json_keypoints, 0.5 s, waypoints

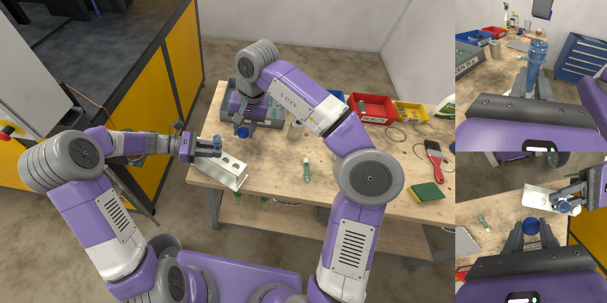R 454 41 275, 0 6 -100, 1 100 6, 33. L 441 119 178, 17 -97 -17, -98 -18 0, 21. Camera 41 13 748, 57 11 -81, 18 -98 0
{"right": {"points": [454.1, 33.5, 395.0, 453.4, 14.4, 273.6, 453.9, 67.6, 276.9]}, "left": {"points": [419.7, 235.3, 198.7, 420.3, 115.4, 177.9, 460.8, 122.6, 177.9]}}

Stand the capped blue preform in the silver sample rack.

{"right": {"points": [444.6, 99.2, 387.1, 444.7, 103.1, 266.7, 439.5, 122.3, 269.0]}, "left": {"points": [419.7, 235.2, 198.5, 430.7, 117.1, 177.9, 450.4, 120.7, 177.9]}}
